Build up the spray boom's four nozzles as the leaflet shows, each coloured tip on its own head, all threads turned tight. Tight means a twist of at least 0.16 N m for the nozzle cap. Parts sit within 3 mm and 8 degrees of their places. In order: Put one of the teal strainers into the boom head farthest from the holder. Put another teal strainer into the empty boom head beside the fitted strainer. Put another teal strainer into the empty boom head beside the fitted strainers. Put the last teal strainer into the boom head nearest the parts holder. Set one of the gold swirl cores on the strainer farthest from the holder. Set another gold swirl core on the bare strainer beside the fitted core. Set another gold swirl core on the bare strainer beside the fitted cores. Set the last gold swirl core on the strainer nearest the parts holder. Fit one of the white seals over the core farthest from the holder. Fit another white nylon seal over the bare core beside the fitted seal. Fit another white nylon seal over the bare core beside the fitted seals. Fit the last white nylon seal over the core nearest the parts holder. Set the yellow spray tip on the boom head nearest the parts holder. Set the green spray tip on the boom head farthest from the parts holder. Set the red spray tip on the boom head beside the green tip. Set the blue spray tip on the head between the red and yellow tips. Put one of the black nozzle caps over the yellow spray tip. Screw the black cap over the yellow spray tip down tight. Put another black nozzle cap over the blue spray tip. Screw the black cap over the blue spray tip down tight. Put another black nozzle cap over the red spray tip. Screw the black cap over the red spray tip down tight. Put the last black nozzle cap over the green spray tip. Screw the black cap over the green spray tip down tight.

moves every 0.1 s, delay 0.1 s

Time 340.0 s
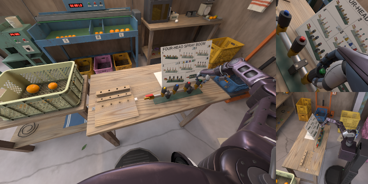C552 R607615367501600500450501586023t513521605i520556605m505557605r492534552l483533547e604556284 E491552

R499500499501540501500t502518494i498492497m499491496r499500498
R499500499501539501500t502519494i499491497m499489496r499500498l500501498
R498499499500540501500r500500498
R499499499500541500500r500501498l500501498
R499499500500544500500
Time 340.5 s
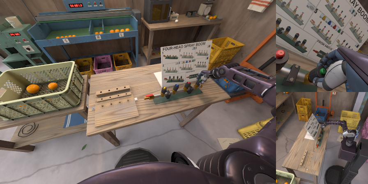C552 R606615367500600500512500599023t512522604i520557605m505557605r492534549l482534544e607553279 E491552

R499499500500550500500
R499499500500555500500
R499499499500556500500
R499499499500550500500t502512497i499495499m500493498e477501533
R499499499499533500500t500502500i500499500m500499500
